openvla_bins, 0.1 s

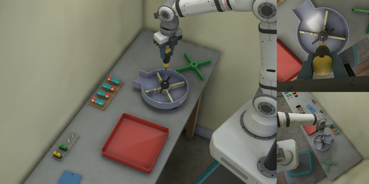R 119 -159 1469, 1 66 75, 84 -42 35, 31. Base. Camera 1268, 0 -66 -75

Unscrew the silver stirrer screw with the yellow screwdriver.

129 128 128 128 158 162 0 128 128 128
